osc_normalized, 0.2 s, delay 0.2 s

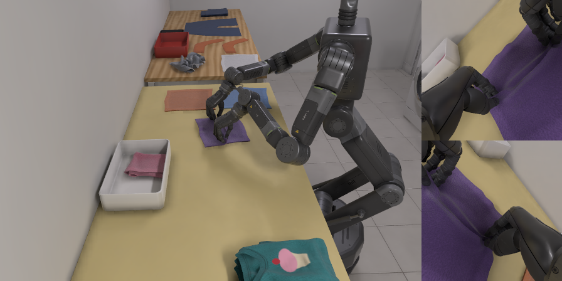R 517 37 17, 0 1 -100, 72 69 1, 0, tips 15 35 125, 21 51 126, 2 49 125, -13 47 122, -28 49 110. L 430 186 17, 1 0 -100, -96 -27 -1, 1, tips 15 -37 125, 21 -53 126, 5 -54 126, -13 -47 122, -28 -48 109. Base. Camera 32 1433 823, 29 -80 -53, -94 -33 -3

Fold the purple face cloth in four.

[0.006, -0.001, 0.090, 0.010, -0.003, 0.000, 1.00, 0.000, 0.000, 0.000, 0.000, 0.000, 0.000, 0.000, 0.000, 0.000, 0.000, 0.000, 0.000, 0.000, 0.000, 0.000, 0.014, 0.002, 0.093, 0.005, -0.014, -0.002, 1.00, 0.000, 0.000, 0.000, 0.000, 0.000, 0.000, 0.000, 0.000, 0.000, 0.000, 0.000, 0.000, 0.000, 0.000, 0.000, 0.000, 0.000, 0.000]
